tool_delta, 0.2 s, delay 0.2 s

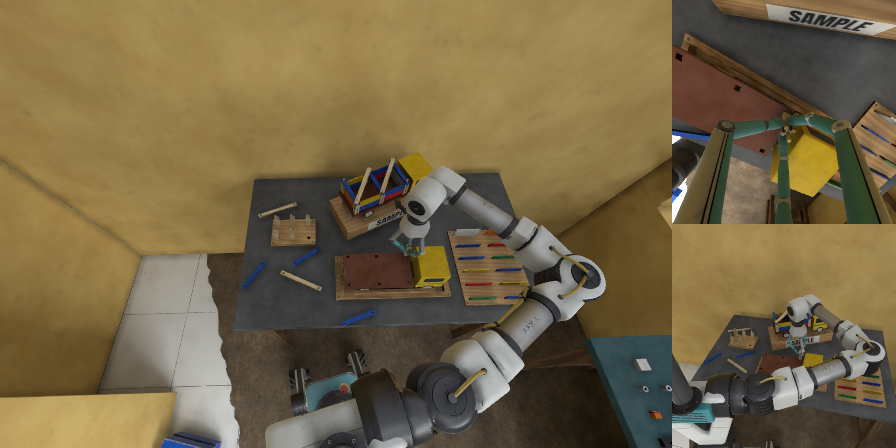R 232 877 405, 6 100 0, 100 -6 4, 9, tips 0 -7 198, 11 5 199, -12 6 199. Base. Camera 1809, 0 87 50, 100 0 0

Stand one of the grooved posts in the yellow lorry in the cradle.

R500500506500500502491t500503499i483497494m515497495 B500500500
